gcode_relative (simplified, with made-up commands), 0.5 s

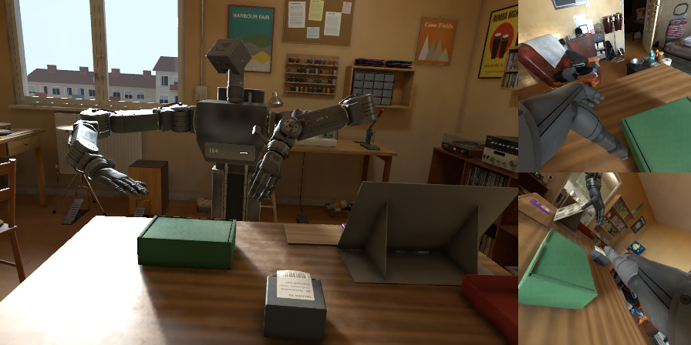R 562 -199 146, 15 38 -91, 35 84 41, 25, tips 49 86 64, 22 118 85, 3 129 86, -14 120 83, -33 103 72. L 539 141 214, 8 -49 -87, -99 -16 0, 81, tips 13 11 103, 17 -89 104, 3 -90 105, -11 -90 102, -24 -88 86. Base. Camera 1441 236 494, -96 -8 -25, -10 99 6

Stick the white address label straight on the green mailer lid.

T1 G91 G1 X0.0 Y0.0 Z0.0 A0.0 B0.0 C0.0 S23.9
T1 M100 (index) 0.4 2.4 -3.2
T1 M100 (middle) 0.0 0.6 -1.8
T2 G91 G1 X6.1 Y8.2 Z-4.5 A5.3 B-1.1 C-3.7 S80.6
